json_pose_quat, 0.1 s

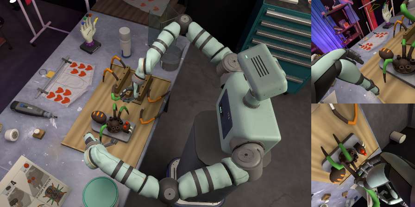R 539 -130 1190, 87 10 -49, -42 66 -62, 6, tips 13 28 104, 20 46 105, 5 47 105. L 629 106 1186, -13 -35 -93, -79 61 -12, 45, tips 13 0 106, 13 -77 105, 5 -37 63. Base. Camera 401 546 2173, -2 -55 -83, -100 -3 5
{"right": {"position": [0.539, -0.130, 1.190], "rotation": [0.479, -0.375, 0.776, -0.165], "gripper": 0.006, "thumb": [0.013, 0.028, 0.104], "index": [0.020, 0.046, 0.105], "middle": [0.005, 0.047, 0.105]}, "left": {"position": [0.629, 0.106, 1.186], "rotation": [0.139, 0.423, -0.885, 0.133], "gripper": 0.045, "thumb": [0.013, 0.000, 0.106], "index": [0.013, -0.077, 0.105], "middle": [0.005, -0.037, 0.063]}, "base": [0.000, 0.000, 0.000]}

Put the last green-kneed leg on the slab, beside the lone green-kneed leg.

{"right": {"position": [0.539, -0.131, 1.190], "gripper": 0.000, "thumb": [0.014, 0.039, 0.101], "index": [0.019, 0.043, 0.104], "middle": [0.005, 0.041, 0.102]}, "left": {"position": [0.623, 0.071, 1.208], "rotation": [0.195, 0.509, -0.832, 0.102], "gripper": 0.034, "thumb": [0.013, -0.004, 0.104], "index": [0.012, -0.065, 0.105], "middle": [0.006, -0.036, 0.062]}}
